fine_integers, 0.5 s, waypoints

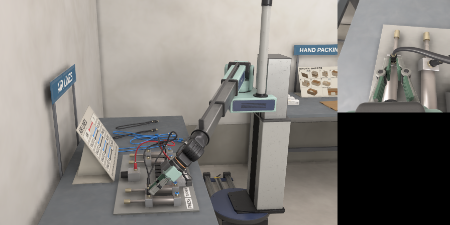R 631 950 895, 72 10 -68, 14 -99 0, 12. Base. Camera 632 2211 1591, -5 -96 -28, -100 6 -1
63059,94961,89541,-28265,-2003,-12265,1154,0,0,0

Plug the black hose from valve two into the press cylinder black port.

63204,94953,89545,-28194,-1971,-12324,2471,0,-9,-1
